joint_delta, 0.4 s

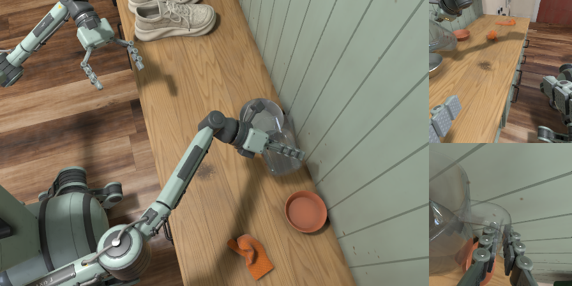R joints 90 -4 -106 45 -146 70 37, 864 -26 167, 82 -38 -43, 9 -65 75, 9. L joints 8 51 23 106 -68 94 -40, 474 304 198, 26 -85 -46, -91 -38 18, 116. Torso joints 28. Camera 574 -272 1007, 10 37 -92, 96 -28 0

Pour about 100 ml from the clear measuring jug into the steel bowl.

R498441466439480524455492 L500500501500500500500500
